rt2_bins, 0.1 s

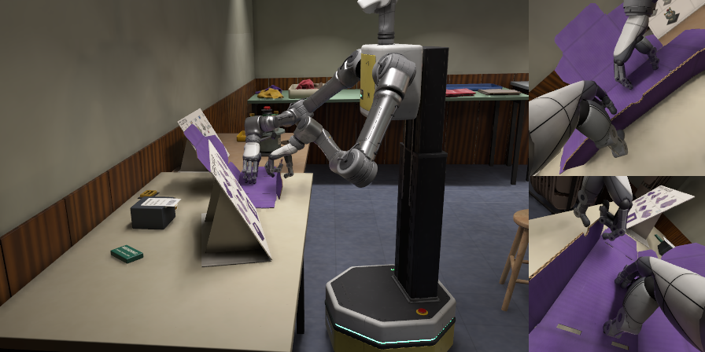R 580 -54 798, 1 1 -100, 23 97 1, 76, tips 11 4 133, 24 97 135, 6 95 135, -11 98 131. L 486 71 831, 6 -1 -100, -98 18 -6, 21, tips 15 -25 122, 17 -77 124, 6 -47 80, -11 -44 72. Base. Camera 652 1975 1385, -5 -96 -28, -100 6 -3

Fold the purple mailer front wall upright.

0 128 128 128 128 128 128 73 128 128 128 128 128 128 128 128 128 128 128 128 128 128 128 128 128 128 224 128 127 128 128 128 128 128 128 128 128 128 128 128 128 128
